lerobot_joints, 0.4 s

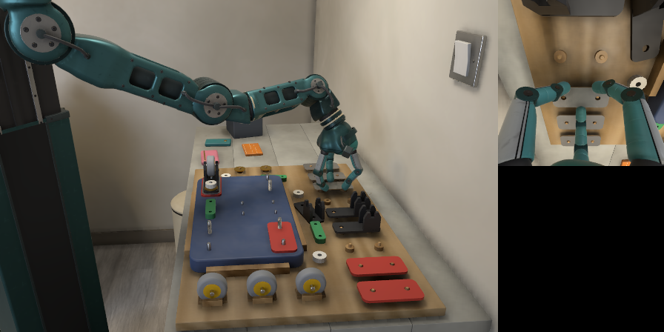R joints -60 56 40 -32 -71 -125, 433 501 847, 0 0 -100, -99 -15 0, 44, tips 0 -28 151, 25 14 152, -30 17 153. Torso joints 614. Base. Camera 826 -433 1323, -53 75 -40, 82 57 -1
{"j1.pos": -59.9, "j2.pos": 55.8, "j3.pos": 40.0, "j4.pos": -31.9, "j5.pos": -71.3, "j6.pos": -124.9, "grip.pos": 30, "thumb_x.pos": 0.0, "thumb_y.pos": -27.9, "thumb_z.pos": 151.4, "index_x.pos": 24.7, "index_y.pos": 14.3, "index_z.pos": 151.9, "middle_x.pos": -29.8, "middle_y.pos": 17.2, "middle_z.pos": 153.1, "t1.pos": 614.3, "forward.pos": 0.0, "left.pos": 0.0, "turn_left.pos": 0.0}

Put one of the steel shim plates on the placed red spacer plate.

{"j1.pos": -60.0, "j2.pos": 55.8, "j3.pos": 41.9, "j4.pos": -31.6, "j5.pos": -73.0, "j6.pos": -126.0, "grip.pos": 20, "thumb_x.pos": 0.0, "thumb_y.pos": -26.3, "thumb_z.pos": 150.9, "index_x.pos": 20.5, "index_y.pos": 11.3, "index_z.pos": 150.4, "middle_x.pos": -21.1, "middle_y.pos": 12.8, "middle_z.pos": 150.5, "t1.pos": 614.4, "forward.pos": 0.3, "left.pos": 0.0, "turn_left.pos": 0.0}
